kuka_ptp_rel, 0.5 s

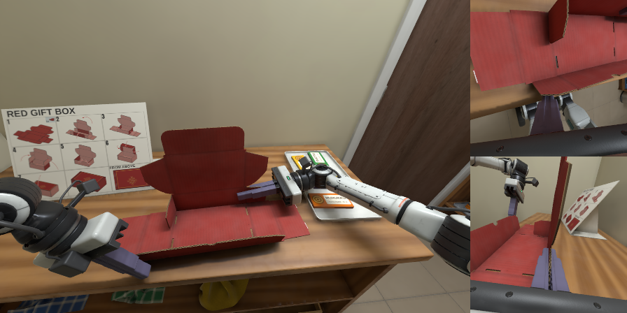R joints 56 42 -69 68 -27 66 -99, 528 -83 45, -1 99 -17, 100 1 -1, 2. L joints 104 67 -111 128 -76 59 -125, 351 163 32, 0 -42 -91, -1 -91 42, 0. Torso joints 285. Base. Camera 157 -13 452, 81 -11 -57, -14 -99 0

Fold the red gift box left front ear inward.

R: PTP_REL {A1 -0.14, A2 -0.17, A3 0.01, A4 -0.37, A5 0.03, A6 0.16, A7 -0.26}
R: GRIP(0.3)
L: PTP_REL {A1 -2.65, A2 -9.59, A3 1.96, A4 -15.89, A5 6.87, A6 1.44, A7 -8.17}
SET_torso({t1 1.7})
